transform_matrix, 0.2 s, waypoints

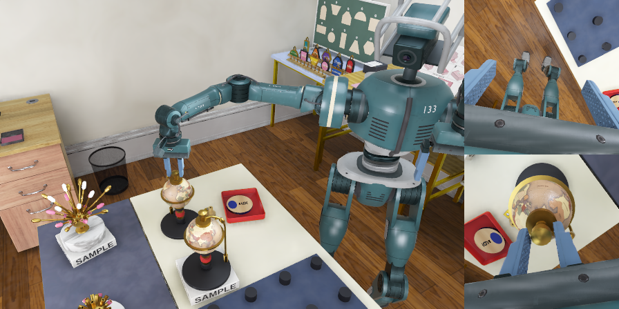R 325 -683 1019, 0 1 -100, 20 -98 -1, 30. L 479 44 1256, 0 0 -100, 0 -100 0, 110. Base. Camera 1189 -229 1723, -80 -24 -55, -28 96 -1
right matrix: 0.979 0.205 -0.001 0.325 0.205 -0.979 0.007 -0.683 0.000 -0.007 -1.000 1.019; gripper: 0.030
left matrix: 1.000 0.000 0.001 0.479 0.000 -1.000 0.000 0.044 0.001 0.000 -1.000 1.256; gripper: 0.110
base: 0.000 0.000 0.000

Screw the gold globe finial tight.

right matrix: 0.801 0.599 -0.004 0.325 0.599 -0.801 0.006 -0.683 0.000 -0.007 -1.000 1.019
left matrix: 1.000 0.000 0.000 0.479 0.000 -1.000 0.000 0.044 0.000 0.000 -1.000 1.256
